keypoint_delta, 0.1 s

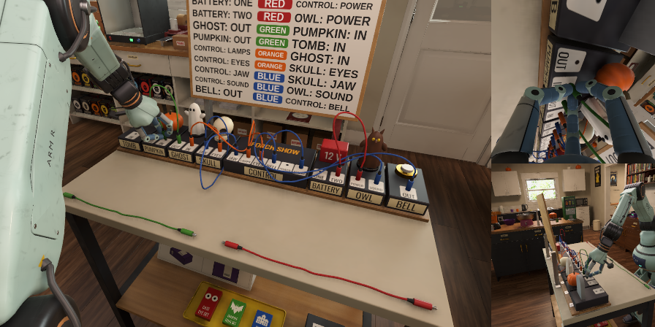R -258 415 773, 27 87 41, 52 -49 70, 9, tips 0 -9 143, 13 6 145, -13 6 144. Base. Camera 491, 0 56 83, 100 0 0

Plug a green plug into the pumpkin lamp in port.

R506488508488509481492509491t500499500i499500499m501500500 B500500500
